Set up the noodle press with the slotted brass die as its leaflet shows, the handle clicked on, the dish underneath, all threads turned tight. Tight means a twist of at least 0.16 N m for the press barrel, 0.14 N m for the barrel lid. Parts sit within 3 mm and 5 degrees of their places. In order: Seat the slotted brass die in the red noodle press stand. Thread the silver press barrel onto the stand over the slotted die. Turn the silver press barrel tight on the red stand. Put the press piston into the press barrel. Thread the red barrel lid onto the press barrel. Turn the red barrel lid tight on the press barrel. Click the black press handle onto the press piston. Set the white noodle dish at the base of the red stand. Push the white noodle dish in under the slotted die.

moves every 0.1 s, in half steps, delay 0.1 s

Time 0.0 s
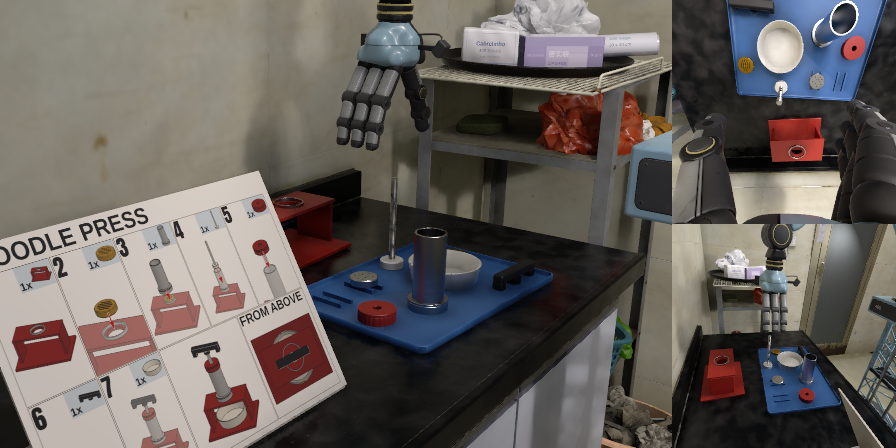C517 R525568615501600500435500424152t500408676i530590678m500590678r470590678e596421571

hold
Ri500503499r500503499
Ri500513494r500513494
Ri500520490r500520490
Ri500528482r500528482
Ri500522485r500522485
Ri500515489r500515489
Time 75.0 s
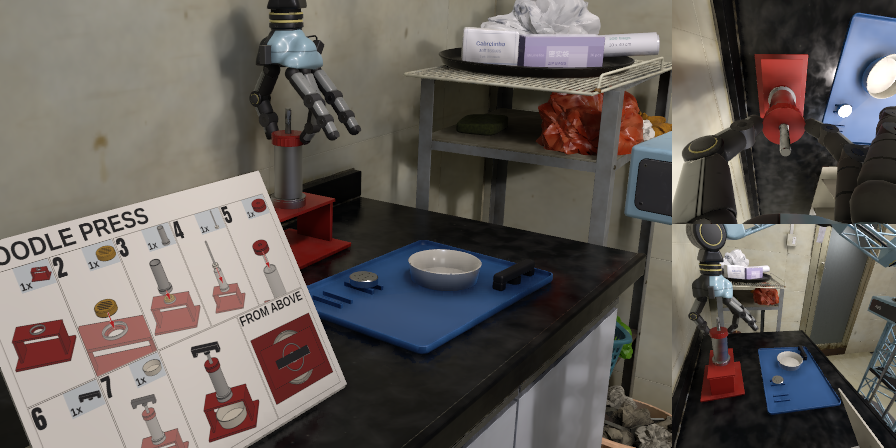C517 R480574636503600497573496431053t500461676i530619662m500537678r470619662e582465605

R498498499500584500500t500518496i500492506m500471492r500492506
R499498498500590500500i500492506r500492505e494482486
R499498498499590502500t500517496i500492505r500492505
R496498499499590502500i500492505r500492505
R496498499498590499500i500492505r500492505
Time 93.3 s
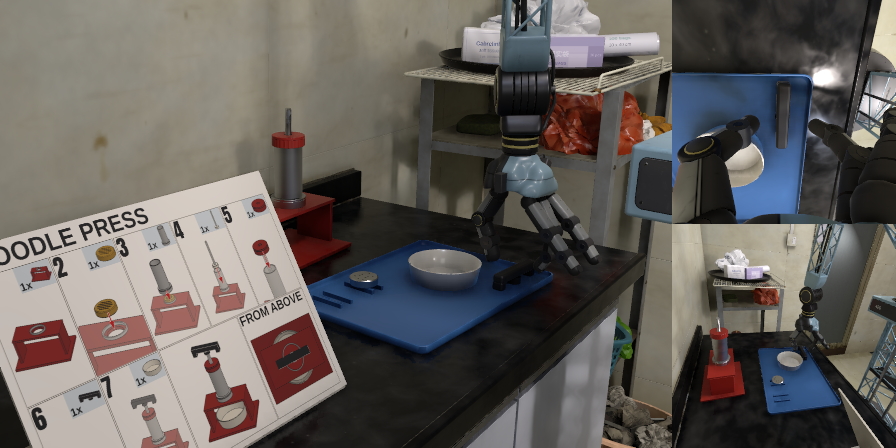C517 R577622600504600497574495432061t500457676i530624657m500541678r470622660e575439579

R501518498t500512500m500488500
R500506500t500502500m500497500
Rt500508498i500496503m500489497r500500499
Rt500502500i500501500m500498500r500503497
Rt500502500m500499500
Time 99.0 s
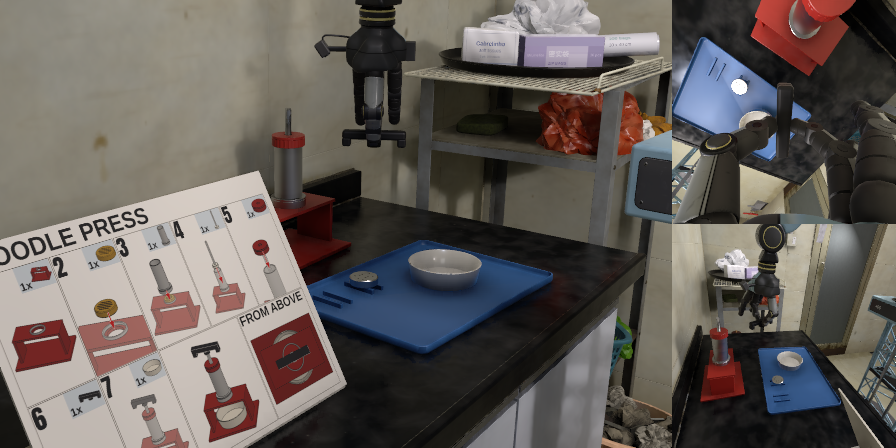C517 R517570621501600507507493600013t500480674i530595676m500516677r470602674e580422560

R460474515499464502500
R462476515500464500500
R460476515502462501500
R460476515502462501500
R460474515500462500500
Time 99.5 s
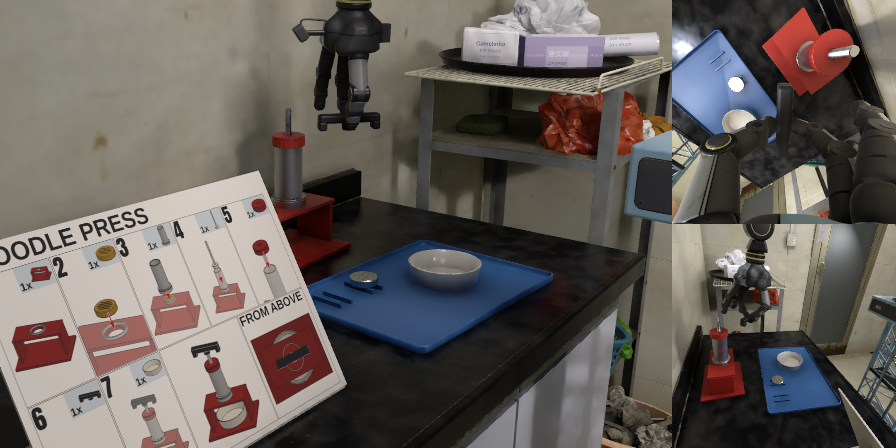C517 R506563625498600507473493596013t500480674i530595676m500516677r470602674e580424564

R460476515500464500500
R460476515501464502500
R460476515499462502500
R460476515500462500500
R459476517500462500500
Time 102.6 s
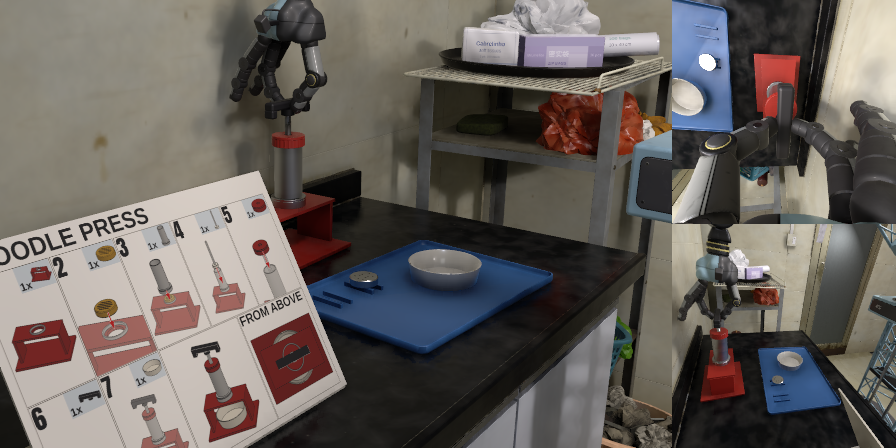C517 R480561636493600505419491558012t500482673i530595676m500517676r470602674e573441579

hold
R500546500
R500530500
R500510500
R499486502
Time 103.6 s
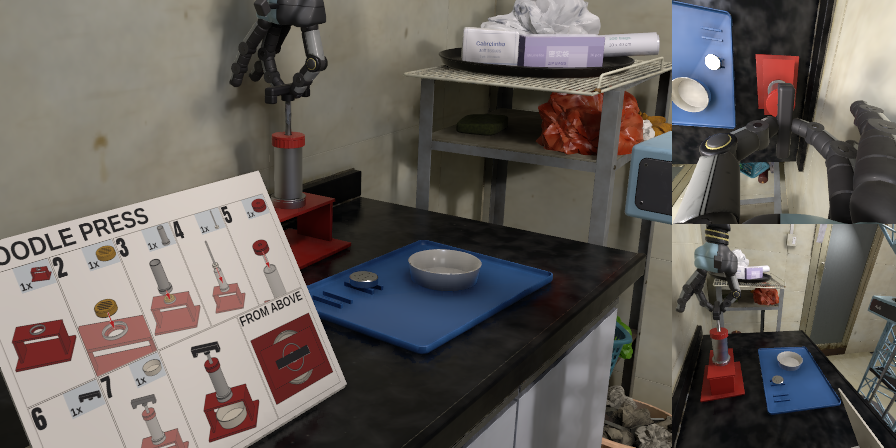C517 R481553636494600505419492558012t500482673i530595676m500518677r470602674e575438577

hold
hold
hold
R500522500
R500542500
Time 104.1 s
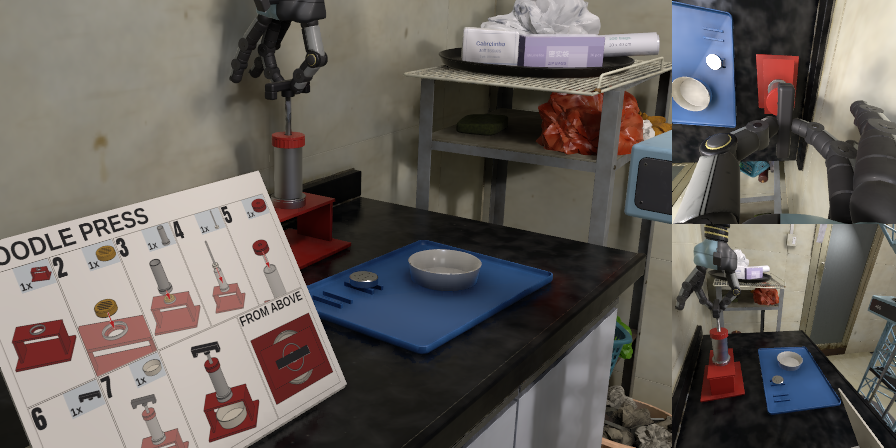C517 R480553636494600505419492558012t500482673i530595676m500518677r470602674e575438577

R500546500
R501532498
R502514499
hold
R500504500
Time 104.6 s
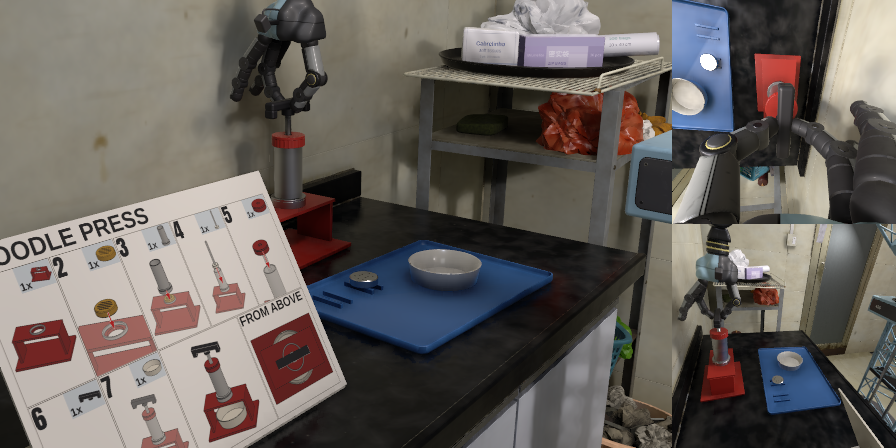C517 R480560636494600505419492558012t500482673i530595676m500518677r470602674e573440579

hold
Rt500522490i500499500m500464481r500505497
Rt500508497i500499500m500487495r500502499
Rt500499500i500501500m500499500r500501500
R500502500i500501500m500501500
R500498500t500499500
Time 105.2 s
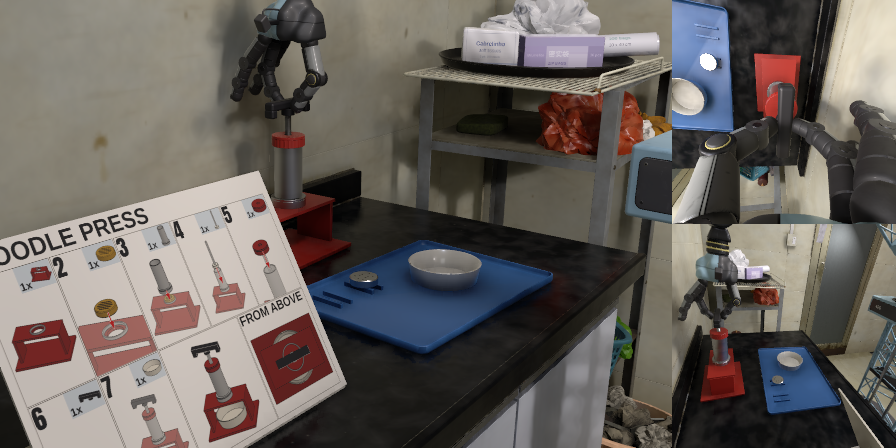C517 R480560636494600505419492558016t500480674i530595676m500519677r470603674e573440579

R502482499501496498500t500499500r500499501
R506464495501490498500t500496500i500505497m500503500r500503498
R518450489502486499500t500491501i500513493m500508500r500510494
R534450483503482497500t500486501i500517490m500512500r500513491
R547458475503478497500t500485502i500518488m500513501r500512492
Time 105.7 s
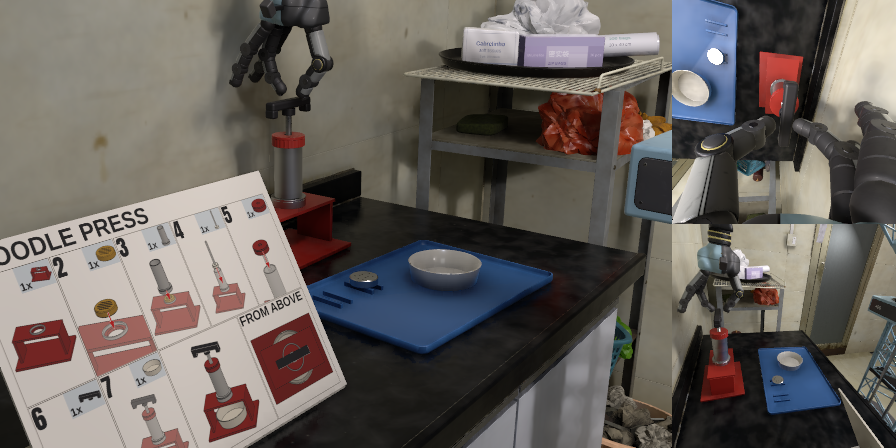C517 R484551634495600506414493550030t500473675i530606671m500526677r470608671e578434576

R556466469503476497500t500485501i500516489m500513500r500514490
R566480464503474497500t500486501i500512491m500512501
R570496463504474495500t500487500i500508494m500512500r500509492e553456477
R572512462504474495500t500487500m500512500r500505496e550464480
R570522463503474497500t500487500i500503497m500512500r500505496
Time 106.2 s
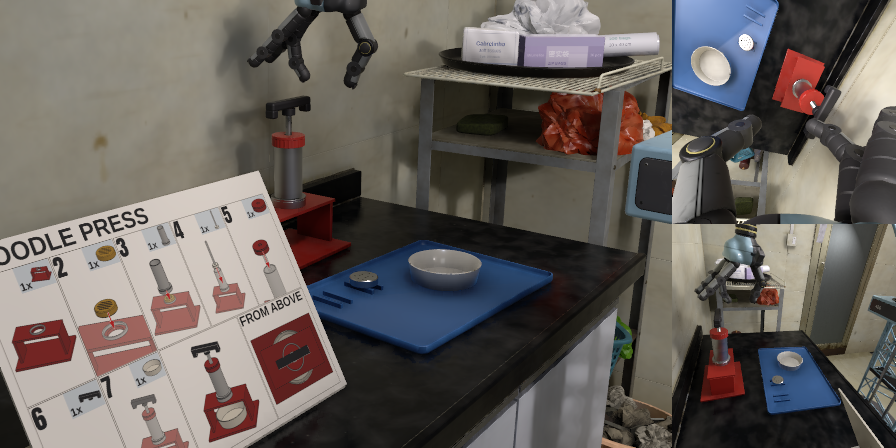C517 R501548625496600508404494528068t500453676i530623659m500544678r470620661e591422569

R568528462505474497500t500487500m500512500
R567532464505474497500t500487500i500501499m500512500r500503497
R565538466505474497500t500487500m500512500
R562542467503476497500t500487500m500512500r500503497
R561546466505476497500t500487500m500512500
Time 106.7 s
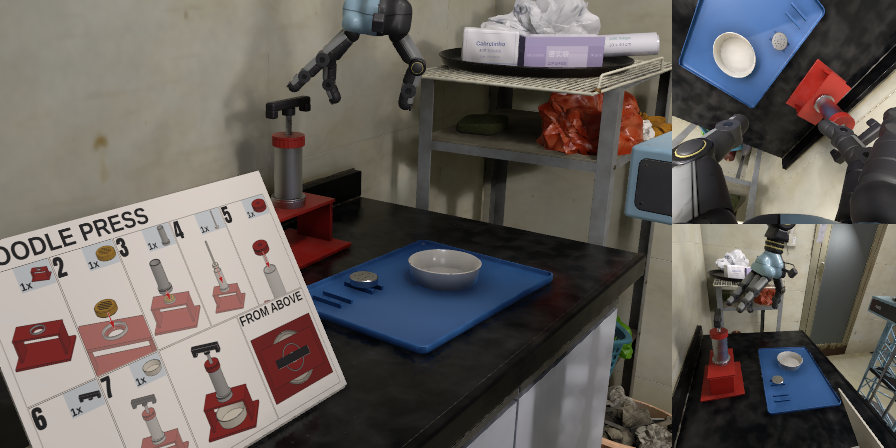C517 R519557615495599512400495504103t500435676i530625657m500562678r470622660e600415564

R558548468505474497500t500486500m500512500
R556554467505474497500t500487500m500512500r500504496
R553558470504474499500t500488500m500512500
R550562474504474499500t500491500
R549562475504476499500r500503497
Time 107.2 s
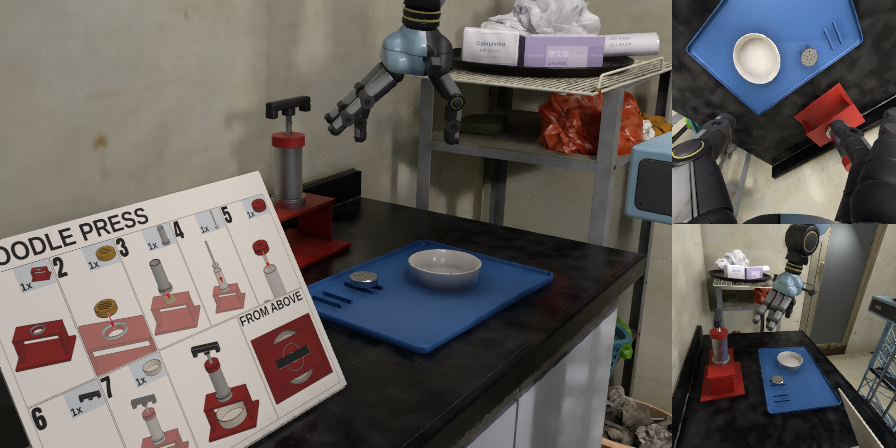C517 R533572607493599515402496479139t500418676i530625657m500580678r470622660e602414563

R543566476506476500500t500498500
R540570479506474500500r500503497
R536572480506474500500
R532572483504476499500e445524502
R523560486504480501500r500503497e442524497
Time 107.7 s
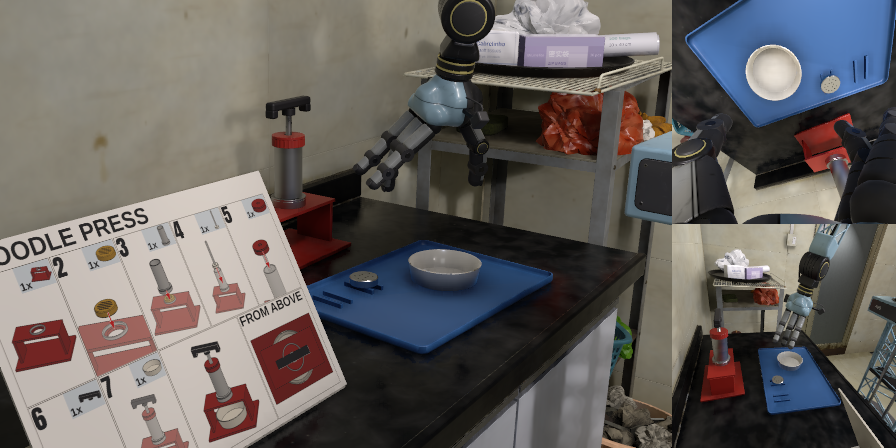C517 R544590602489598518410498457142t500416676i530625657m500581678r470621660e593418564

R515548492504484501500
R511540493504486501500
R508540494502488499500r500503497
R507542496502488499500e420532467
R509546499504486501500r500503497e412540467
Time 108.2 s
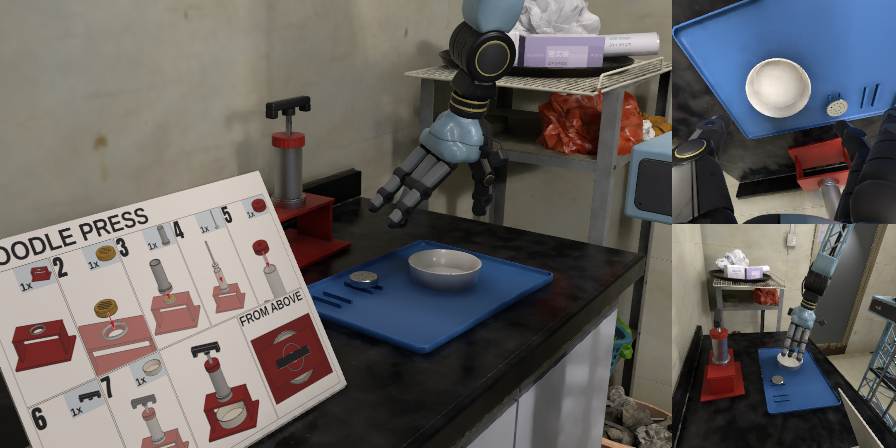C517 R546601600486597518416498446142t500416676i530625657m500581678r470619662e579423560

R507544498506484502500r500503497e418544468
R504540499506486502500r500506495e430542474
R504532499502490501500e449536482
R502522499502494501500e464524489
R500512500e480514492
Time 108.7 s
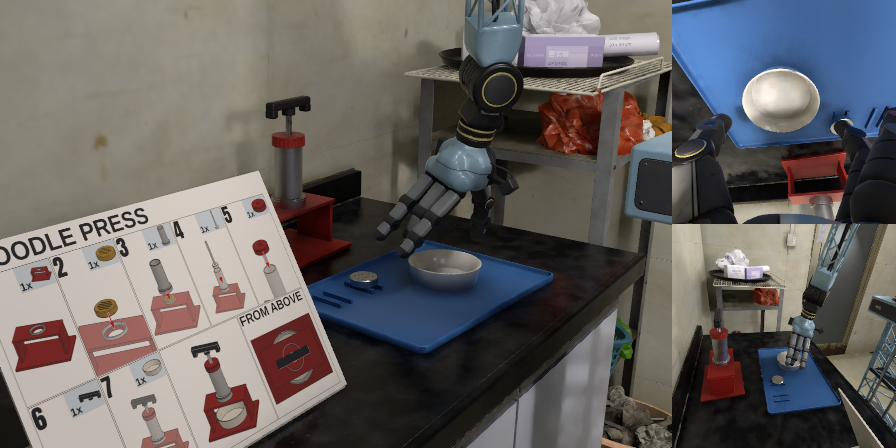C517 R548612600482597519423498437142t500416676i530625657m500581678r470623659e560434554

hold
hold
hold
R506516502
R508532502
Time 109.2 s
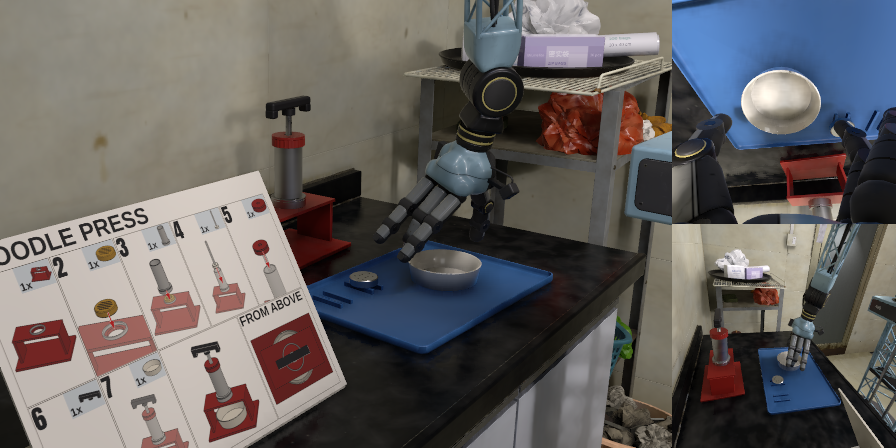C517 R548614600482597519423498436142t500416676i530625657m500581678r470624657e557437553

R506542502
R502542501
R502536499
R500526500
R500512500
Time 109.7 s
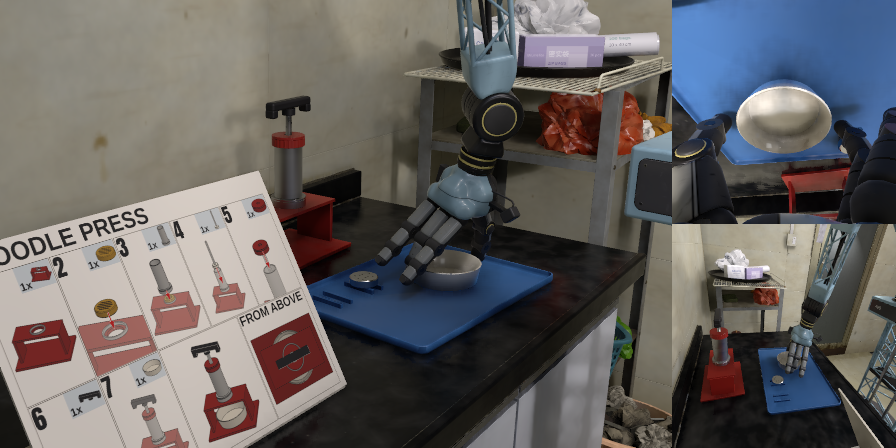C517 R549623600482597519423499436142t500416676i530625657m500581678r470624657e548447554

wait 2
R500500500t500504500m500497500
Rt500507500m500494500
Rt500510500m500491500
Rt500510500m500490500
Rt500508500m500489500
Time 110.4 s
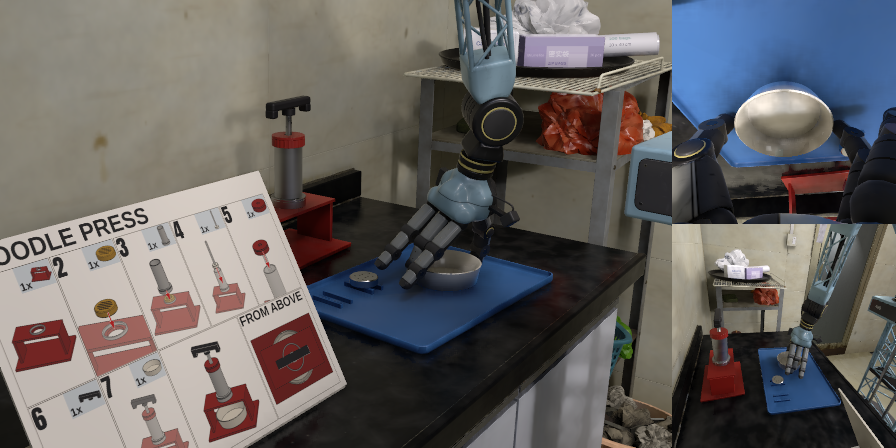C517 R549624600482597519423499436127t500423676i530625657m500574678r470624657e547447554

Rt500506500m500489500
Rt500505500m500489500
Rt500499500m500500499
Rt500501501i500497502m500492501r500499501
Rt500508502i500493506m500483501r500495504
Rt500513502i500493506m500476501r500491508
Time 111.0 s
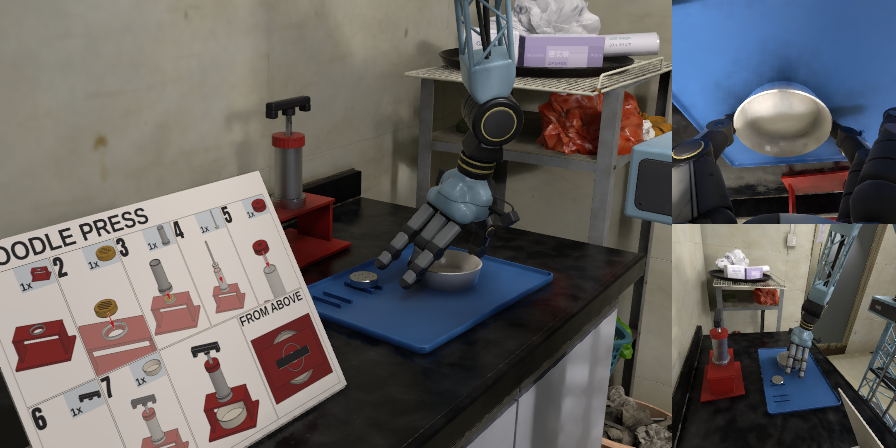C517 R549624600482597519423499436114t500427676i530623658m500565678r470624658e547447554

Ri500492506m500478500
R498488501500498500500t500518501i500492506m500475499r500492506
R493468504500494500500i500492506r500492506
R472456510500488500500i500492505r500492506
R443456522500484500500t500515501i500492505m500474499r500492505
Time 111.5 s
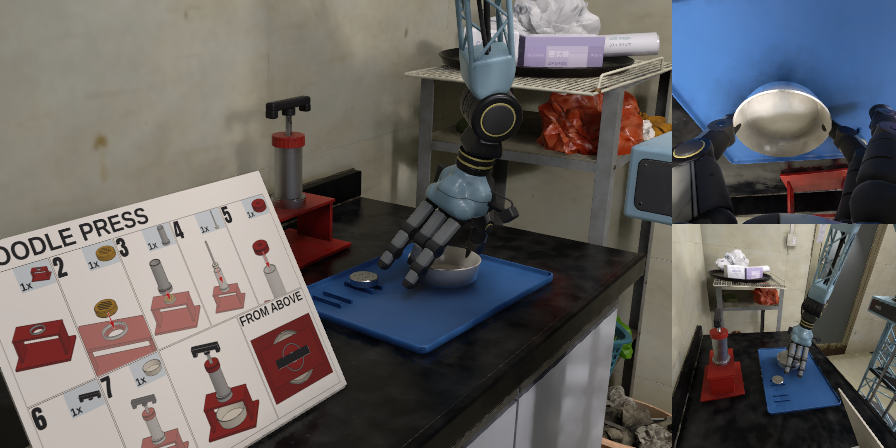C517 R547620601482597519425499434111t500430677i530612667m500564678r470612667e553442554

R429468528498482499500i500492505m500473499r500496503
R435482528498484499500i500492505
R444490525499486502500i500492504r500498501e539496550
R448494520499488502500r500501499e538504554
R453496517499488502500
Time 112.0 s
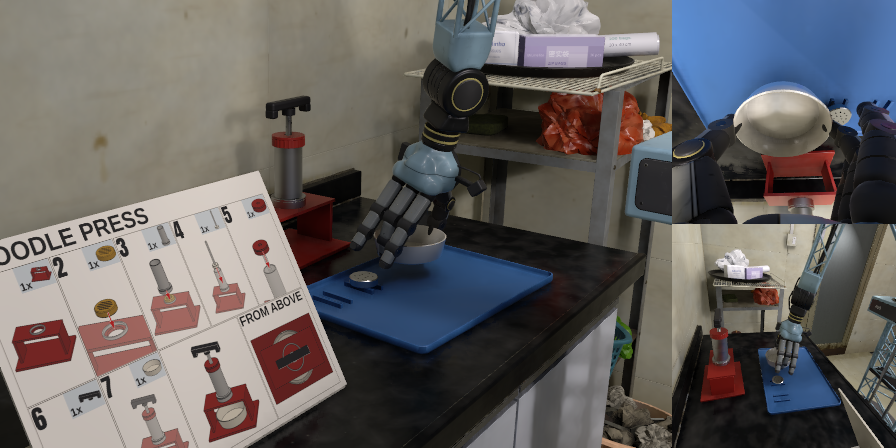C517 R532614607480597516434499425111t500430676i530601674m500564678r470607671e564437565

R461498519499490502500i500496501r500505497
R461500517499490502500
R460498515499490502500e552520568
R457498518499490502500e539524556
R440500524500486500500e534538561
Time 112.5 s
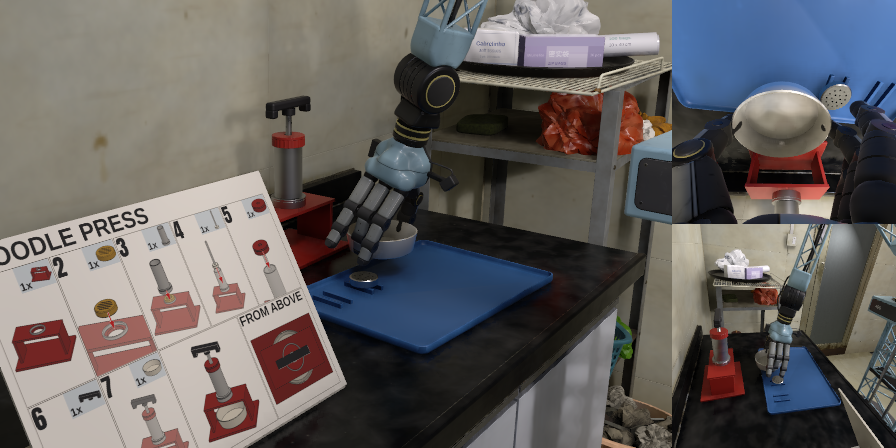C517 R520614612478597514443499418110t500429676i530594676m500563678r470607671e579442585

R428504530499482502500e530550566
R435504528499484502500e523546555
R455502517499490502500e514536538
R477500508e505518516
Re499504502
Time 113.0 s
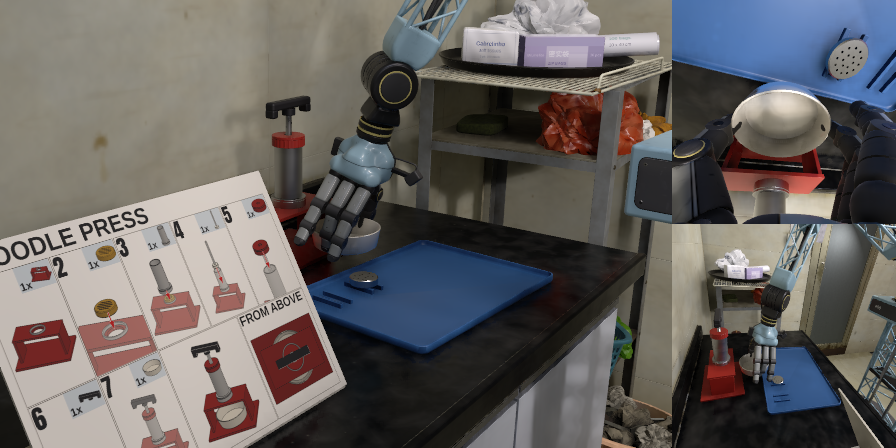C517 R505615618477597511453499412110t500429676i530594676m500563678r470608671e584452597

hold
hold
R489512509
R475522520
R467528525
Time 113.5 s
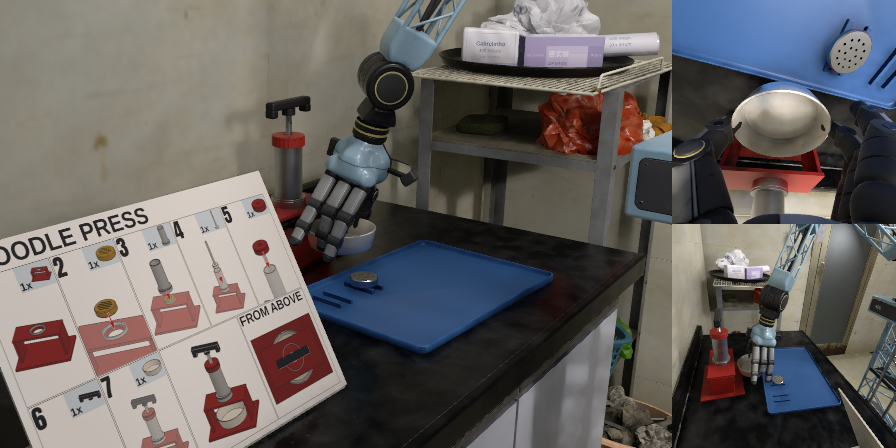C517 R503617619476597511453498412110t500429676i530594676m500563678r470608670e583456599

R466522527
R470516524
R473510521
R481510513
R489510507
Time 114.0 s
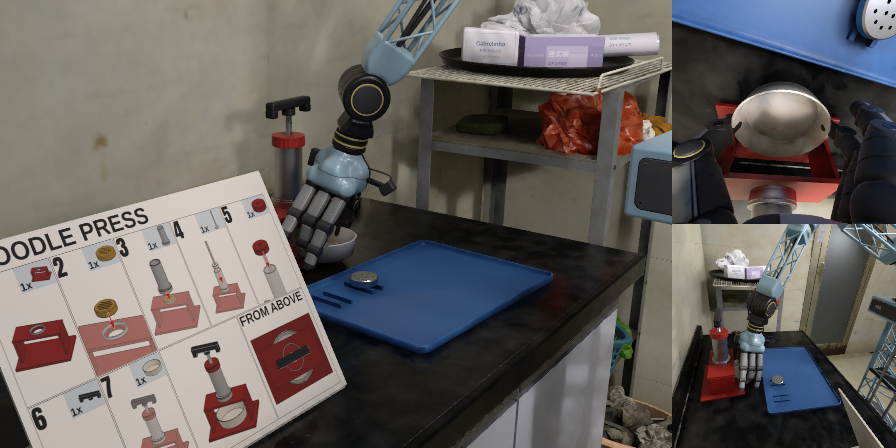C517 R495622625477597511453498412110t500429676i530594676m500563678r470608670e581464604

R495508503
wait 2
R502502501t500512501m500482500
R502502499t500504500m500494500
R502502499t500499500m500500501
R504500499m500500501
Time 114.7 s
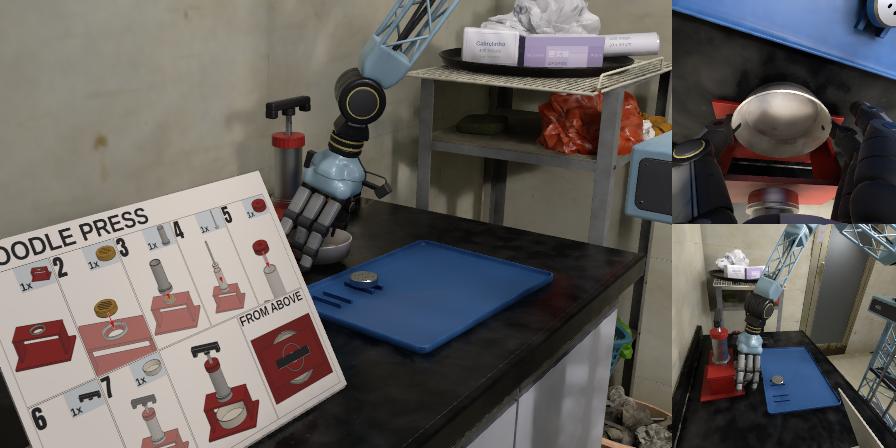C517 R494623626476597511453498412112t500429676i530594676m500564678r470608670e580465604

R507500498t500499500m500501500
R510500495
R523500486501500502500t500496501i500504498m500503500r500502499
R538498478500498506500t500491501i500512494m500509500r500507495
R549494477501498509500t500491500i500516491m500511500
